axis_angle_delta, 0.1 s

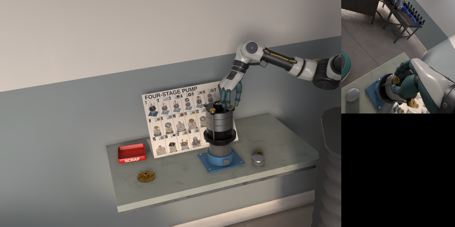R 457 -367 280, 0 0 -100, 57 82 -1, 28, tips 16 25 124, 24 68 125, 6 67 125, -10 41 60, -22 39 56. Base. Camera 259 943 880, 30 -85 -43, -95 -29 -9

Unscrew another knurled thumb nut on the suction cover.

position: -0.1 0.2 0.1; rotation: 0.01 -0.02 -1.00 27.5; gripper: 2.7; thumb: -0.1 0.1 0.0; index: 0.0 0.0 0.0; middle: 0.0 0.0 0.0; ring: 0.0 -0.1 0.3; little: 0.1 0.0 0.2
base: 0.0 0.0 0.0
